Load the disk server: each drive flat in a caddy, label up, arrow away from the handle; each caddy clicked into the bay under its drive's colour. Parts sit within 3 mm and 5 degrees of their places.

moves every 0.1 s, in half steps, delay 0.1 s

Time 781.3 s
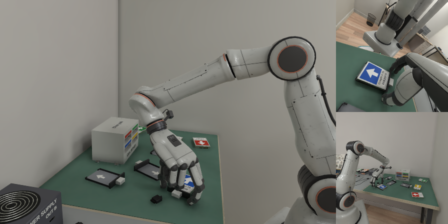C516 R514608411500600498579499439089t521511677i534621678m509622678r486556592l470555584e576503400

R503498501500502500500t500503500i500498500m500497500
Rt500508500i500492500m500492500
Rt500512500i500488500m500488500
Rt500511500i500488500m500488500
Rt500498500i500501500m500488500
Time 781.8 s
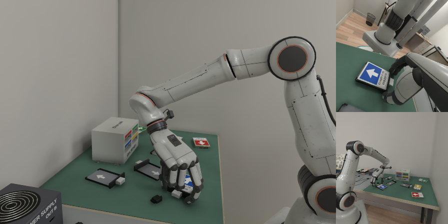C516 R514608411500600498578499438074t521517677i534614678m509610678r486557593l470555584e576503400

Rm500488500
Rm500488500
Rm500488500
Rm500487500
Rm500488500
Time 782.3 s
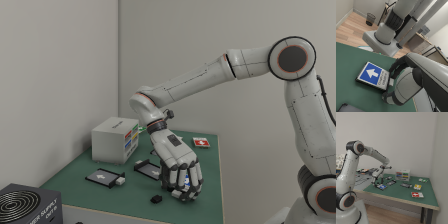C516 R514608411500600498578499438068t521515677i534616678m509591679r486557593l470555584e576503400

Rt501517499i499492499m499495497r500500499l500501499
Rt502534495i498485498m499492494r500500496l501501497
Rt503546491i498480497m499486491l501501496
Rt503542491m499483491r500500496l501501496
Rt504544490i498476496m499479491r500500496l501501497
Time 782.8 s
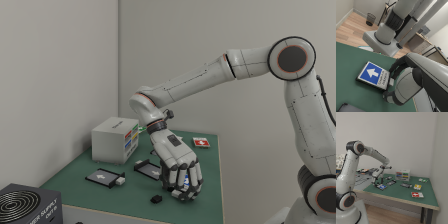C516 R514608411500600498579499438062t520519676i534614678m509591677r486557589l470557580e576503400

Rt504543491r500501496l501501497
Rr500501496l500501497
Rr499501496l500500497
R503496501500500500500i498477497r499501496l500501497
R502488499505500497500
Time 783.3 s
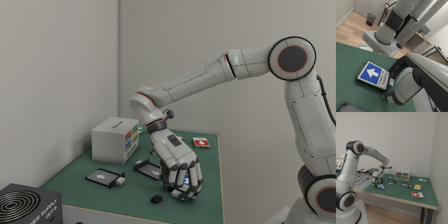C516 R514607411500600498578499438062t520519677i534613678m510590678r486558583l470558575e576503400

R501478497509500496500m498480492r500502497l500501497
R501476497511500495500
R501478497510500493500
R501486497t504545490r499502499
hold
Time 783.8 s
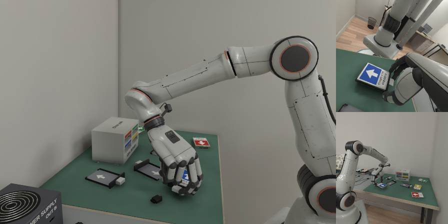C516 R514603411504600506579500438062t521518677i534613678m509590677r486560580l469559572e576503398

hold
hold
R500484507502494499500
R498470516502484499500
R497466524500474500500
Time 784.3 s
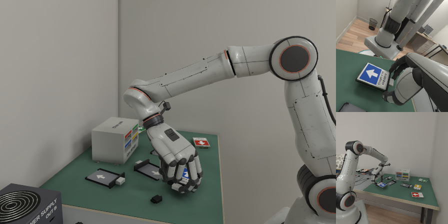C516 R513600412504600506582500443062t521518677i534613678m509590678r485561579l469559572e575503398

R496472529500468500500
R494482533502464499500
R492490534504462499500
R495496535504462499500
R495498535502462499500
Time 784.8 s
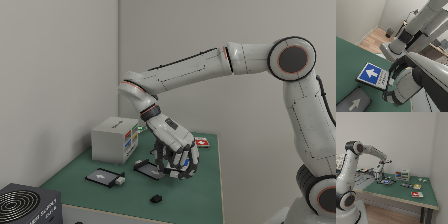C516 R511596421501600507596501473062t521518677i534613678m509590678r485561579l469559572e574504398

R493498536502462499500
R493498536503462501500
R495498535503462501500
R495498535503462501500
R495498535503462501500
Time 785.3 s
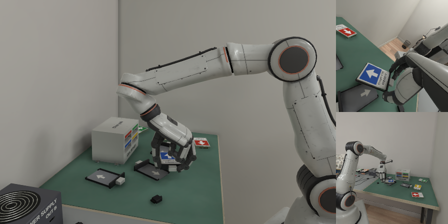C516 R509596431499600507600501509062t521518677i534613678m509590678r485561579l469559572e574503397

R495498535503462501500
R494496533503462501500
R495496535503462501500
R495496535503462501500
R495498535503462501500i498477496m499482493
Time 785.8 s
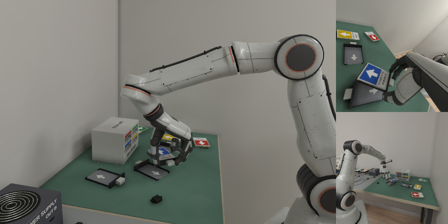C516 R507596441497600506590500544062t521518677i534613678m509590678r485561579l469559572e578502396

R493496536501462502500
R495496535501464502500
R495496535502464503500
R495498535502464503500
R493496536502462503500
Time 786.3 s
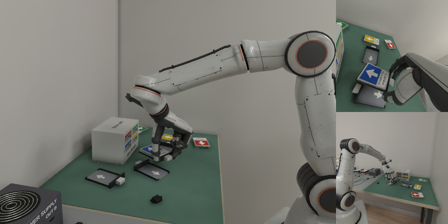C516 R504596450495600504569501573062t521518677i534613678m509590678r485561579l469559572e584500396

R495496535501462502500
R495498535501462502500
R496500537502462503500
R497502531502468503500
R498502526502474503500
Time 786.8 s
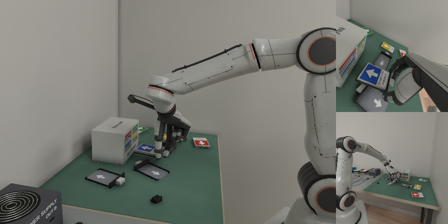C516 R502597460493600502539501592062t521518677i534613678m509590678r485561579l469559572e591498395

R497502517502482503500
R500500510501490502500
hold
R502498503
R501498502501500502500
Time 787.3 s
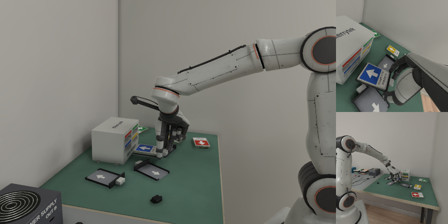C516 R501598463493600501530501595062t521518677i534613678m509590678r485561579l469559572e592497395

hold
R502498499501500502500
hold
hold
R486494505
R472492509500500500500
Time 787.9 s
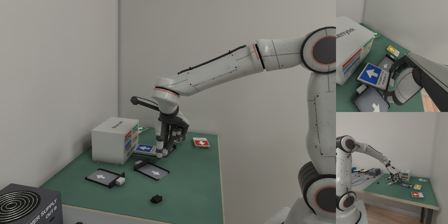C516 R501598463493600502530501596062t521518677i534613678m509590678r485561579l469559572e591498396

R468492510
R473494506
R481496503
R488498503
R492500503
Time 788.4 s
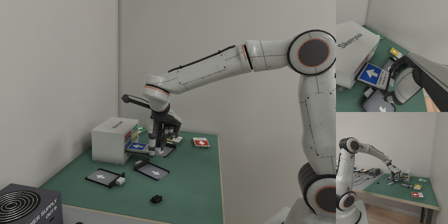C516 R493597465493600502530500596062t521518677i534613678m509590678r485561579l469559572e585500398

R494504502
R492502503
R492498503
hold
hold
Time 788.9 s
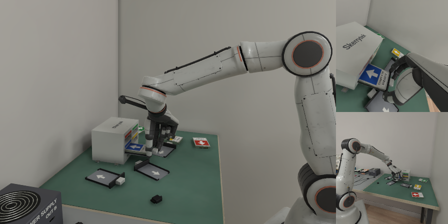C516 R491598465493600502529500596062t520518677i534613678m509590678r485561579l469559572e583500398

hold
R488496503
R472496505
R460498508500500500500
R458498509
R461498507
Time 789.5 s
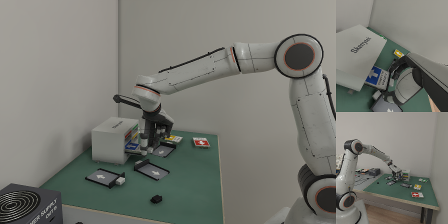C516 R484598466494600501529500596062t520518677i534613678m509590678r485561579l469559572e576503401

R468498507t504534494i498482497m499487495
R477498506t501512499i499494499m500495498
R483496504t500499500i500501500m500501500
R488496503t500499500i500502500
R489498502t500499500i500502500m500502500
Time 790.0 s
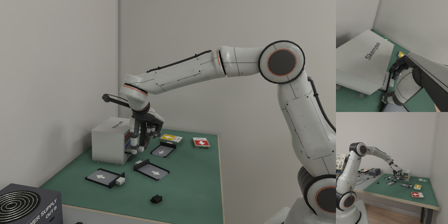C516 R476598468494600502529500596065t520515677i534614678m509591678r485561579l469559572e570506402

R494500502t501499500i500502500m500503500
R498498501t501497500i500505500m500507500r500499502l500499502
Rt502494500i500510500m500518500
R500498500t502493500i500512500m500524500r500497508l501497507
Rt501497500i500507500m500520500r500498506l501499505
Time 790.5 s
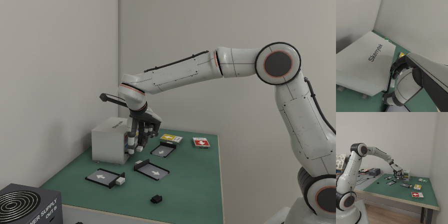C516 R474598468493600502529500596082t521510677i534623678m509605678r486560582l468558574e569507402

R504498499t500502500i500501500m500511500l502497505
R517498496502500506500t500504500i500497500r500500503l501498504
R528498495503500512500i500496500r500500503
R533498495504500517500t500502500i500495500r500500503l501500503
R528498495504502517500t500503500i500498500m500497500r500499505l501501503
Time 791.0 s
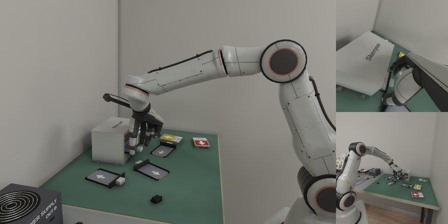C516 R477598467487599503529501596089t521511677i534624678m509620678r486558590l470554582e576503400

R519498497501504516500t500508500i500494500m500492500
R511500498500504514500t500511500i500489500m500488500l500501501
R508500497501502512500t500511500i500488500m500488500
R508500497501502512500t500510500i500488500m500488500
R508500497500504514500t500509500i500488500m500488500
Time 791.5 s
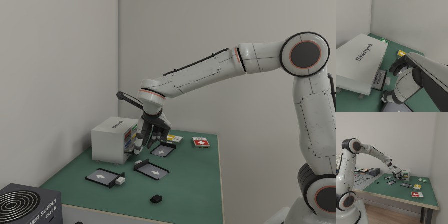C516 R480598467474596505531503595063t521524677i534611678m509607678r486557594l470555585e584500398

R506500498500504514500t500509500i500488500m500495500
R506500498502504513500t500509500i500495500m500496500
R507502500502504513500t500503500i500496500m500498500
R508502497502504513500t500499500i500499500m500499500
R508502497502504513500t500506498i500495499m500496499r500501498l500500499
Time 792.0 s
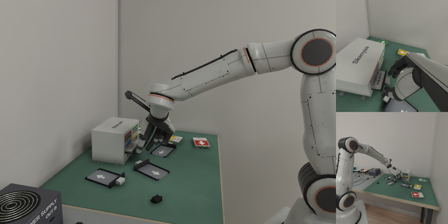C516 R481599466462592507534507594041t522535677i534598678m509597678r486557594l470555585e589498397

R506498498502504513500t500502500i500499500m500499500r500501500l501500500
R507500500501504512500t500506499i500497499m500497499r500500499l501500499
R506502498499504513500t501512498i499494499m500494498r500500496l501501497
R506502498500504514500t500499500i500501500m500501500r500500501l500500501
R506500498502504513500r500500502
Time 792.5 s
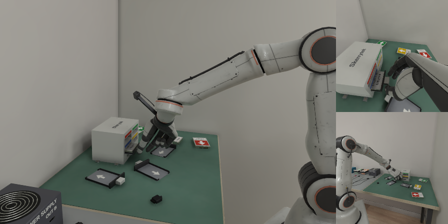C516 R481599466451586510536511593026t522544675i533592677m509591676r486557591l470556582e593497395

R504500499503504512500t499492502
R491500501501502509500t500497501
R478500503499502506500
R468500507
R467500505
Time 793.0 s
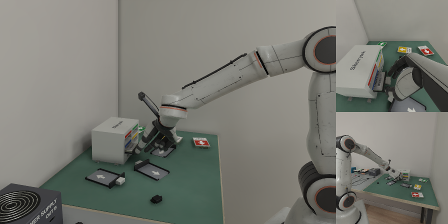C516 R478599466444582512538513592038t521536677i534596678m509596677r486557594l470556585e591498396

R472498505
R479498505
R483498504
R483498504501500502500
R481500503t504499500
